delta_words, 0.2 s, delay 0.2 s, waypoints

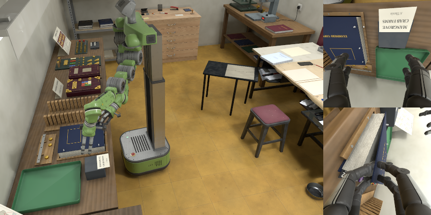R -444 1139 1395, -55 33 -77, -9 -94 -34, 0, tips 18 -6 146, 18 6 144, -18 5 145, -18 -7 146. L -436 1008 1077, -32 94 9, 18 16 -97, 126, tips 18 74 147, 18 -74 147, -18 -74 147, -18 74 147. Base. Camera 1208, -1 58 81, 100 1 0

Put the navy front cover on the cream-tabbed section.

R right 1 down 2 away 1 tipaway 1 cw 1 tipright 1t500526483i500463473m500460468r500540470 L right 0 tipaway 0r500500500 B500500500
